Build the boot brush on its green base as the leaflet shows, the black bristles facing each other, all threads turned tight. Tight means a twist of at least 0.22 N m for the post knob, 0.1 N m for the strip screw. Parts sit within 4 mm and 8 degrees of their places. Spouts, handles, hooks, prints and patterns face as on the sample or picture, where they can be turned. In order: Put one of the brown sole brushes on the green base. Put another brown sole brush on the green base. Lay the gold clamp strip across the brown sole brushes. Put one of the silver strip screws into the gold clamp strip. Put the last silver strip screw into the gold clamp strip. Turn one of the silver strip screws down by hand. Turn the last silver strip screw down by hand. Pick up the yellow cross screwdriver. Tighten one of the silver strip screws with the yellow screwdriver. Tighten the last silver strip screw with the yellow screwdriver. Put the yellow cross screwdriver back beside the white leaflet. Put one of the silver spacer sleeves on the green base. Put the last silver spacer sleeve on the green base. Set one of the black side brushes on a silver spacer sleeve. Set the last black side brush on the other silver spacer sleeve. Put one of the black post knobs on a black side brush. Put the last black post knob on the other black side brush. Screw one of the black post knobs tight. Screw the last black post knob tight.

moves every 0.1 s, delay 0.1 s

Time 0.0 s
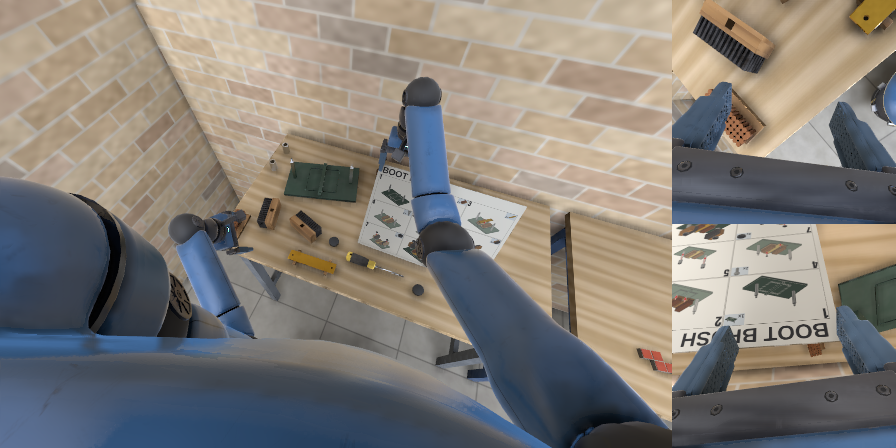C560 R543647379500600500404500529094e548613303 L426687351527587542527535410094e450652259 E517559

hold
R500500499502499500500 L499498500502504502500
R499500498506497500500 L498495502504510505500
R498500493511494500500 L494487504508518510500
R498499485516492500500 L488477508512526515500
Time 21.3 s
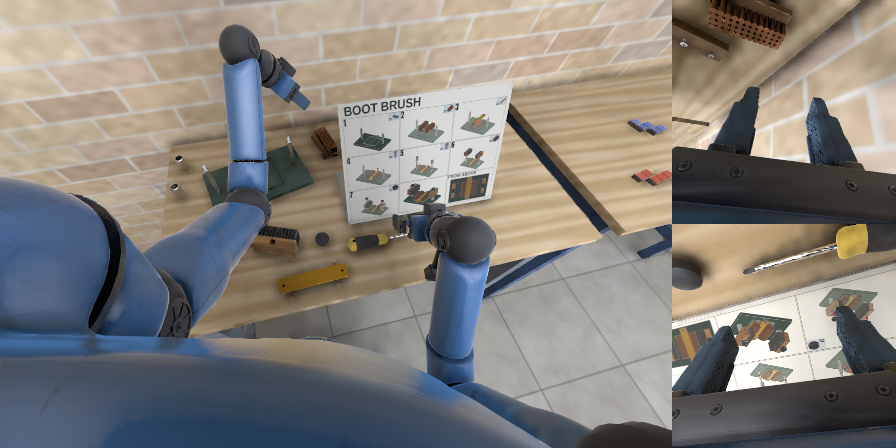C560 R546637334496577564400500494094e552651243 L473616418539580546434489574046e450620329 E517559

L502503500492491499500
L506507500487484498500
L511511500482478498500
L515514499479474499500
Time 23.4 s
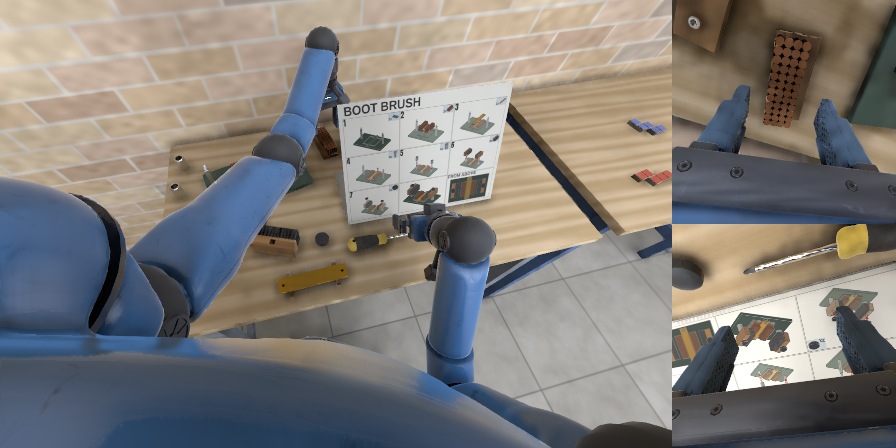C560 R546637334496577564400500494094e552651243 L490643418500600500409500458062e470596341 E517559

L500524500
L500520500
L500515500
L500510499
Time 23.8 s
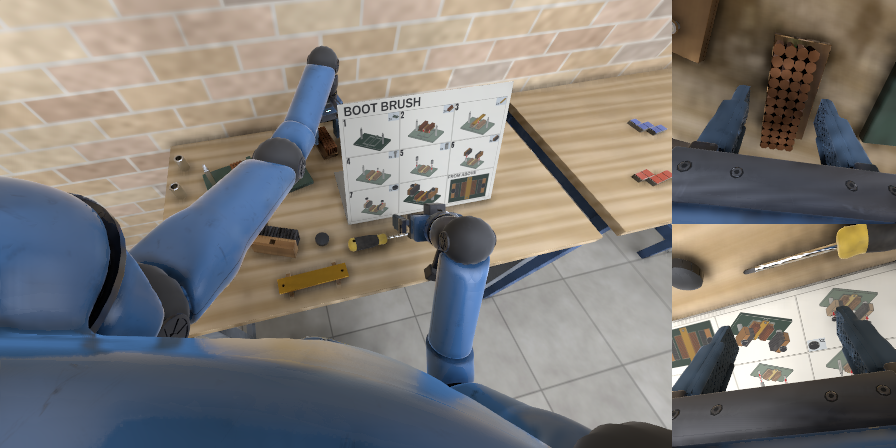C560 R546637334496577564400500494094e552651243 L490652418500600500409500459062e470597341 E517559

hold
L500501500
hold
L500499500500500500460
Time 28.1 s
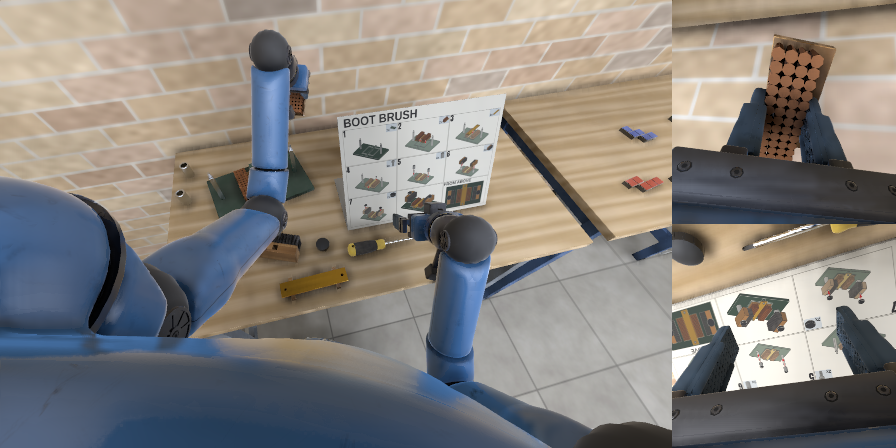C560 R546636334496577564400500494094e552651244 L472612422509576564401500514034e459622327 E517559

R500480500e500480500 L500480500e500480500
R500479500e500480501 L500479500e500479500
R500479500e500480500 L500479500e500480500
R500480500e500480500 L500480499e500480500
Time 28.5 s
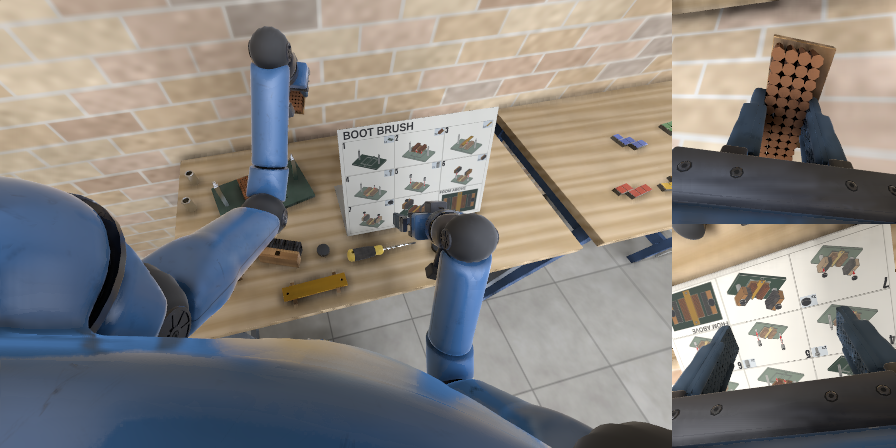C560 R546635334496577564400500494094e552651245 L472612422509577564401500514034e459622327 E517559

R500481499e500480498 L500481499e500481499
R500480499e500480499 L500480500e500480500
R500479500e500480500 L500479500e500480501
R500479500e500480501 L500478500e500479501
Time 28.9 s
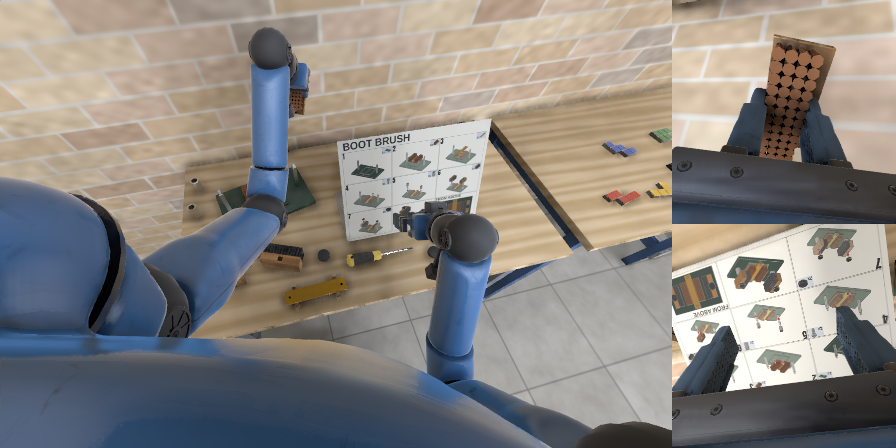C560 R546635334496577564400500494094e552651245 L472612422509577564401500514034e459622327 E517559

R500481500e500480499 L500481499e500481500
R500480500e500480500 L500480499e500480500
R500480499e500480500 L500479500e500480500
R500480499e500480500 L500479500e500480500
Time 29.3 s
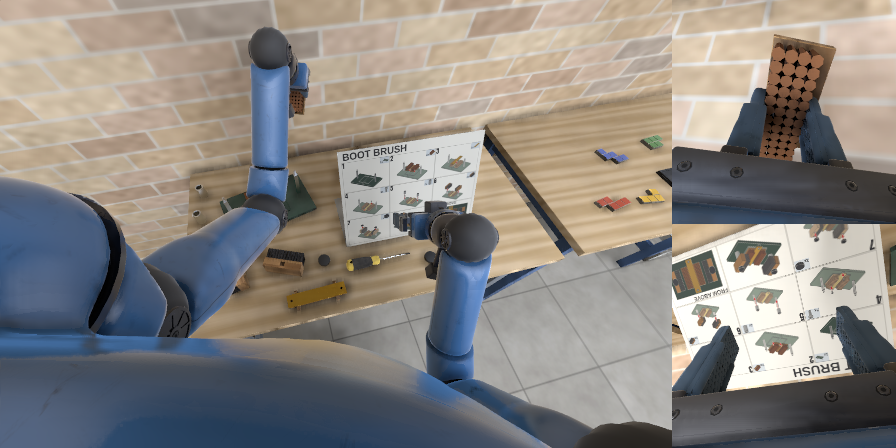C560 R546635334496577564400500494094e552652245 L472612422509576564401500514034e459623326 E517559

R500481500e500480499 L500480499e500480500
R500480500e500480500 L500480499e500480500
R500480500e500480500 L500481500e500480500
R500482500e500480497 L500483500e500481499
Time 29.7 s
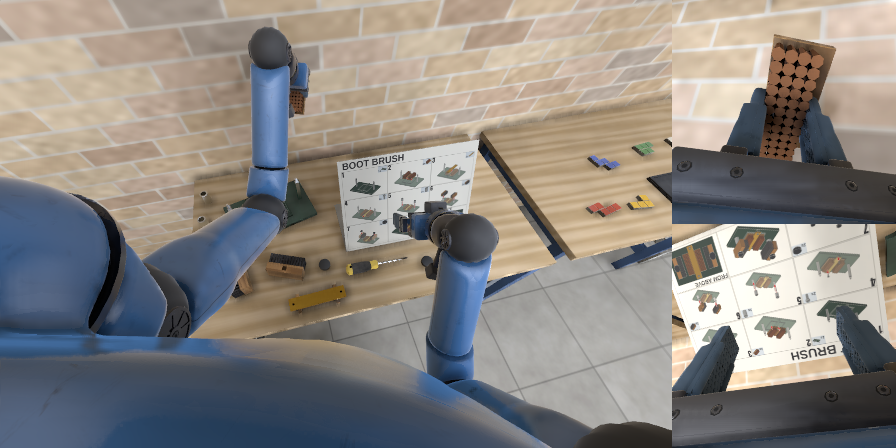C560 R546636334496577564400500494094e552651244 L472613422509577564401500514034e459622327 E517559

R500488499e500482493 L500487499e500485497
R500494499e500490495 L500493499e500491498
hold
hold
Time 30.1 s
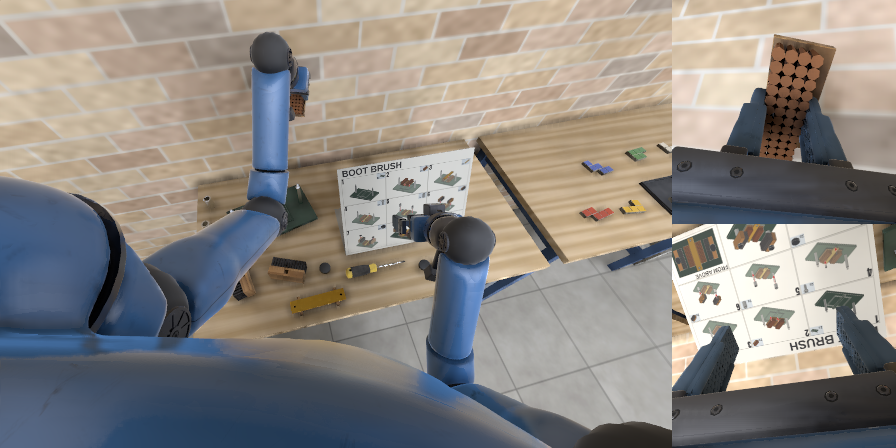C560 R546638334496577564400500494094e552651243 L472615422509577564401500514034e459623326 E517559

hold
hold
hold
L498504496497498499500
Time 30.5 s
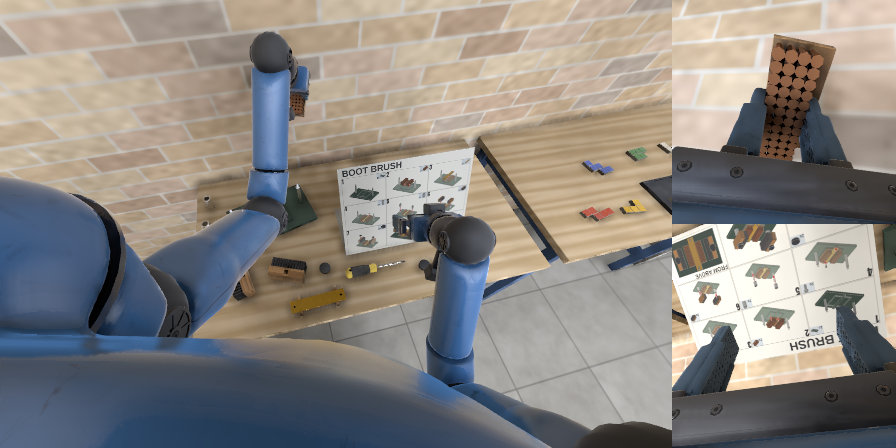C560 R546638334496577564400500494094e552651242 L472614422509577564401500514034e459623325 E517559

L495512492493496497500
L490525486490493496500
L487537480488491496500
L485545477487491496500
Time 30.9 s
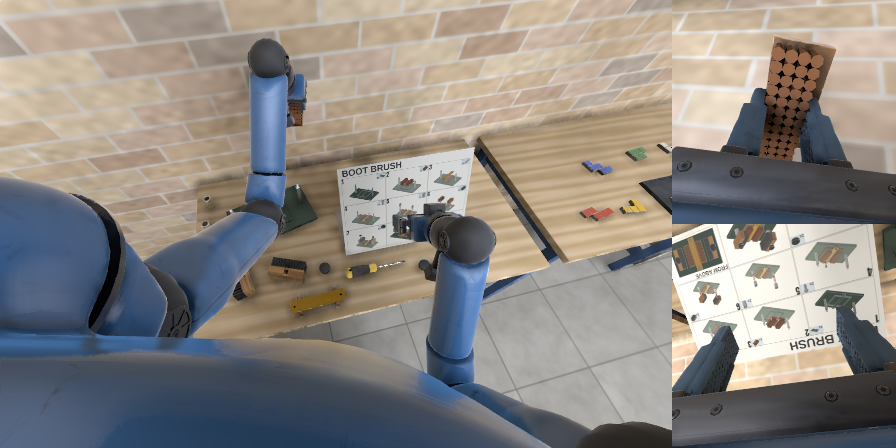C560 R546637334496577564400500494094e552651243 L468625416507584553400506504034e457626323 E517559

L483549475486490496500
L482550474486490497500
L483550474487490498500
L484549475488490498500
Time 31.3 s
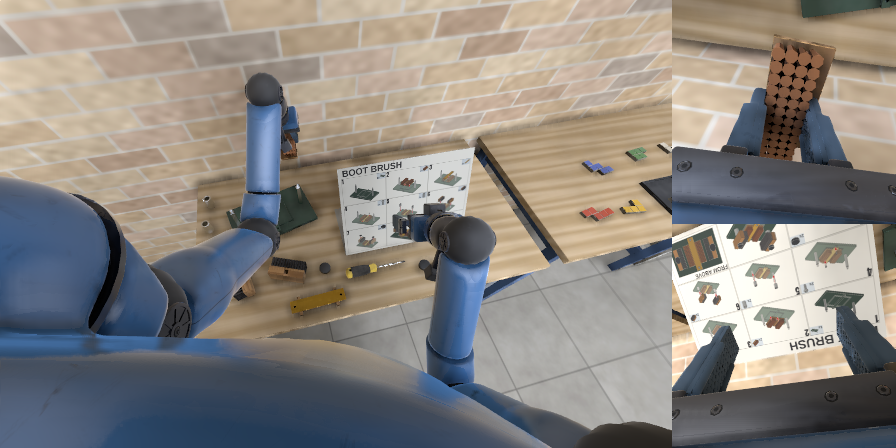C560 R546637334496577564400500494094e552651243 L461648405505593536401510486034e453633315 E517559

R500499500 L484550476488490499500
L484550477488490499500
L484550477488490499500
L485550477488490500500
